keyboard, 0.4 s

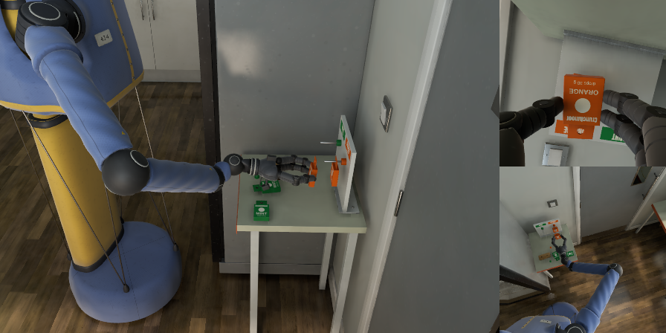R 209 940 1283, 99 13 0, -1 12 99, 49, tips 0 -37 176, 15 35 178, -15 35 178. Base. Camera 1073, 0 58 81, 100 0 0

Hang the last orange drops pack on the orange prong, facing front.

> d6 r2 w2 i6 e1 l4 x14
